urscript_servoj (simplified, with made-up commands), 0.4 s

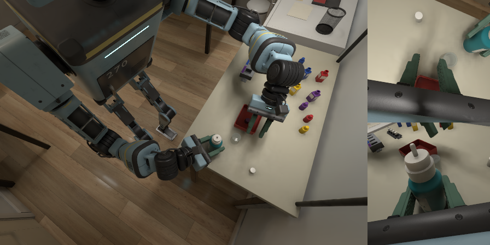R joints 42 3 -15 103 -120 68 -49, 521 5 841, 33 88 -34, 93 -36 0, 45. L joints 92 32 -60 85 82 -74 152, 604 108 884, 15 -51 -85, -95 -30 1, 32. Torso joints 388. Base. Camera 596 -216 1442, -33 31 -89, 76 65 -6
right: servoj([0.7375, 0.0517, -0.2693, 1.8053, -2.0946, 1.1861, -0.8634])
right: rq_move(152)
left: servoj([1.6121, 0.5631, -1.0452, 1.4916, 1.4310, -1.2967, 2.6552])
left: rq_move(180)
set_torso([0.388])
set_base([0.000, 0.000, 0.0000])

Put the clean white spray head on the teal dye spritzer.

right: servoj([0.7323, 0.0544, -0.2743, 1.7941, -2.1020, 1.1868, -0.8737])
right: rq_move(177)
left: servoj([1.6767, 0.2686, -1.0602, 1.0948, 1.3816, -1.2334, 2.5382])
left: rq_move(155)
set_base([0.000, 0.000, 0.0001])
